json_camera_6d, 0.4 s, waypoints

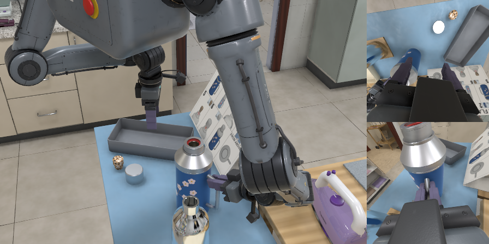R 91 177 1222, -65 -2 76, 69 -42 58, 13. L -93 -15 1262, 1 81 59, 3 -59 81, 76. Base. Camera 1030, -1 -81 -59
{"right": {"position": [0.091, 0.177, 1.222], "rotation": [-0.307, -0.905, -0.295, 0.692, -0.424, 0.584], "gripper": 0.013}, "left": {"position": [-0.093, -0.015, 1.262], "rotation": [-1.000, -0.012, 0.029, 0.031, -0.589, 0.807], "gripper": 0.076}, "base": [0.000, 0.000, 0.000]}

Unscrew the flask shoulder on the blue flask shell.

{"right": {"position": [0.091, 0.177, 1.222], "rotation": [-0.305, -0.905, -0.296, 0.691, -0.424, 0.585], "gripper": 0.000}, "left": {"position": [0.017, 0.030, 1.199], "rotation": [-0.913, -0.234, 0.334, 0.407, -0.541, 0.736], "gripper": 0.076}, "base": [0.000, 0.000, 0.000]}
